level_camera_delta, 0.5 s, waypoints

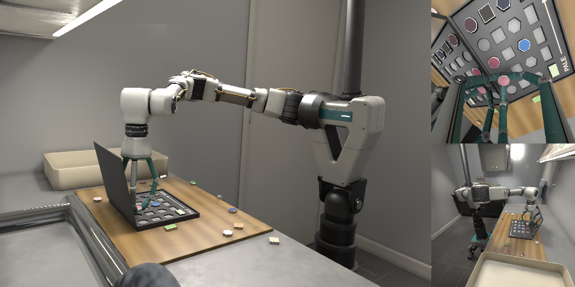R -205 344 837, 0 100 -1, 90 0 -43, 21, tips 0 -16 199, 16 9 199, -15 8 199. Base. Camera 1228, 1 18 98, 100 -4 0

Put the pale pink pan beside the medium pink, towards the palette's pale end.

R499512501500500500485t500504499i493497498m507496498 B500500500
